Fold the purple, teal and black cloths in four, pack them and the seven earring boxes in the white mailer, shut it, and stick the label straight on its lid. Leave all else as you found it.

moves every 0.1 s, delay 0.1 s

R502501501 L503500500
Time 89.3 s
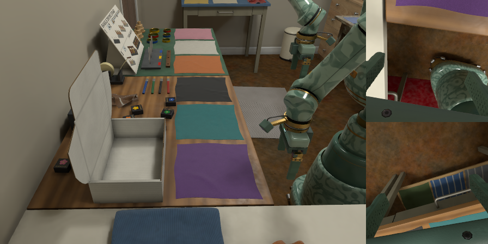C535 R612619500500600500491500400110e615540568 L575641402501600502508498600110e614523385

R503501499
R504501498499501499500
R506501496498502497500
R510501495497504495500e500504500
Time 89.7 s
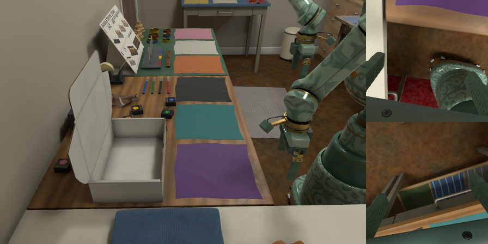C535 R613619500502600499490499400110e616540569 L574641402501600502508498600110e614524384

R513500492496506494500e500502500
R515500489495508492500e500503500
R518499487494510489500e501507502
R519497484493512487500e501509503
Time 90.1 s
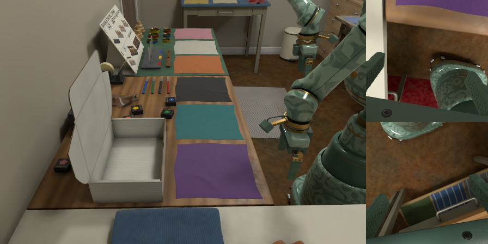C535 R618619496512599491480494402110e616540569 L574641402501600502508498600110e614524384

R520495481492514485500e501508503
R521492478491516484500e501508503
R521488475490518482500e501507503
R519485473490520480500e501508503
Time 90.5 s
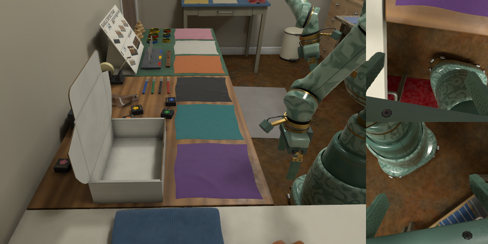C535 R626616487531591474456490411110e616543570 L574641402501600502508498600110e614524384

R516481470490523478500e501508502
R512477467490526476500e502512504
R506473466490528474500e502513503
R499470467491529472500e502512503
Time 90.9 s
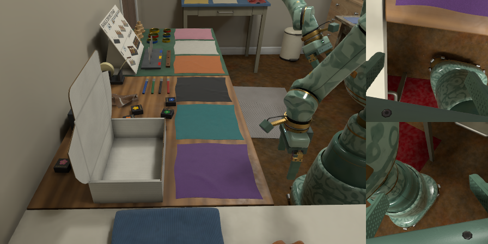C535 R631606473545572447425499434110e616544571 L574641402501600502508498600110e614524384

R491468468492531470500e502514503
R482467468492533468500e502515503
R472468471492534467500e503517504
R462470474493536466500e503517503
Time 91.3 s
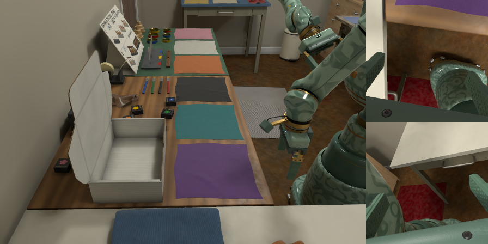C535 R625592459540543419410534473110e617546572 L574641402501600502508498600110e614524384

R453474479493537465500e502516501
R446479484494537466500e501515499
R440485490495539465500e501514498
R438494498496539464500
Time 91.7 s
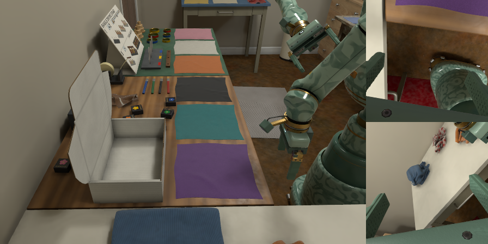C535 R602582451506523403437576514110e617549573 L574641402501600502508498600110e614524384

R440504507497539464500
R446514514499537464500e499509494
R451522520500537463500e498507492
R461528524502536464500e497504491
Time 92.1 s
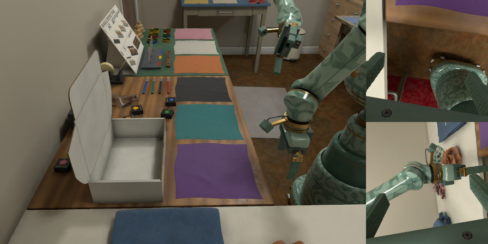C535 R576585455465529411501595531110e618553573 L574641402501600502508498600110e614524384

R471532527504535465500e496501489
R482534529506532467500e496498488
R492534531508530469500e496498488
R501531532509528470500e495497487
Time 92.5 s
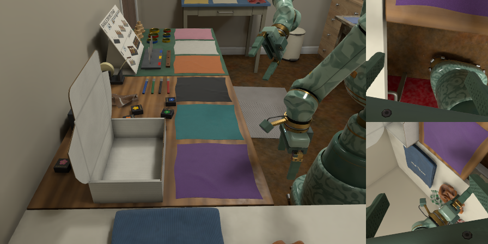C535 R563598467448558437561576520110e618555571 L574641402501600502508498600110e614524384

R507527532511526472500e495498487
R511519531511522476500e496499488
R514513530511519478500e497500489
R516508528511516480500e497501489
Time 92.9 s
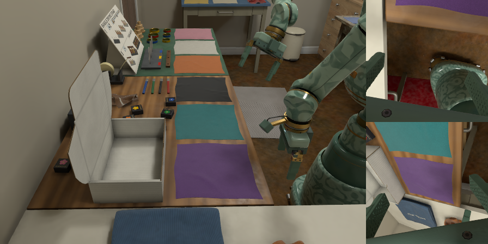C535 R565608480457582462588547503110e616553568 L574641402501600502508498600110e614524384

R517504525511513482500e497502489
R517501522510511484500e498503491
R517498519509508486500e498504490
R517497517508506488500e498504490
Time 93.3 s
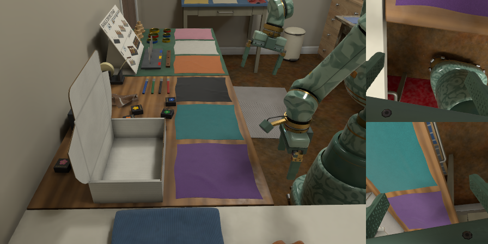C535 R572610492479597485597519487110e616552567 L574641402501600502508498600110e614524384

R516496514507505489500e498504490
R513495512506504490500e498504490
R511496510505503492500e498504491
R509496507504502494500e498505491
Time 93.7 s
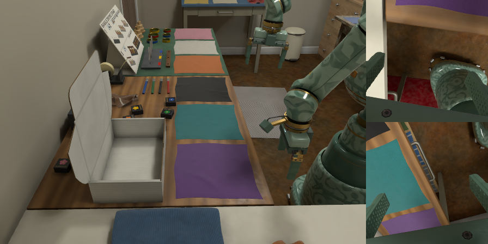C535 R577609498493600495598506482110e616552567 L574641402501600502508498600110e614524384

R507497505503501496500e498505491
R506498504502501497500e498505491
hold
hold
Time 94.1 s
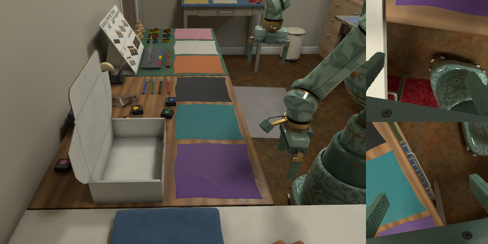C535 R580607501500600500598500479110e615551566 L574641402501600502508498600110e614524384

hold
hold
hold
R503499500
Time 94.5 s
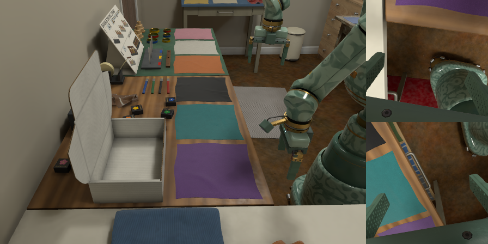C535 R580607501500600500598500479110e615551566 L574641402501600502508498600110e614524384

hold
R503500500
hold
hold
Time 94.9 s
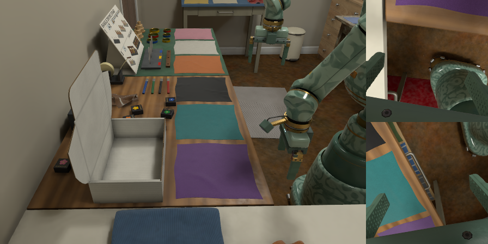C535 R580607501500600500598500479110e615551566 L574641402501600502508498600110e614524384

hold
L503499498
L503497493499498501500
L505494486499496501500
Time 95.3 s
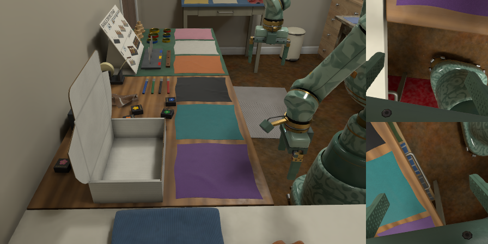C535 R580607501500600500598500479110e615551566 L574641401500600502508498600110e614523384

L507491479500495501500
L509488474501493501500e509503486
R502500499 L512487470501491501500e511503484
L516486468502489500500e516501481
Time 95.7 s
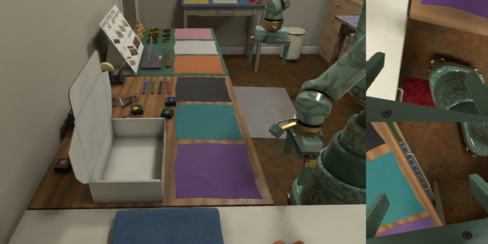C535 R580607501500600500598500479110e616551566 L577637391499600503498497600110e619520378

L521486466504488500500e519504478
L525487468505488500500e524504476
L529489471507487500500e528506475
L533492475508487500500e529510476
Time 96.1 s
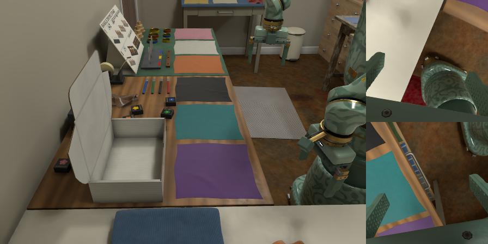C535 R580607501500600500598500479110e615551566 L585631377498599510480490597110e633517366

L534495481509489500500e530513478
L533497488510493500500e529515481
L531499495511497501500
L528501500510501501500e522522487
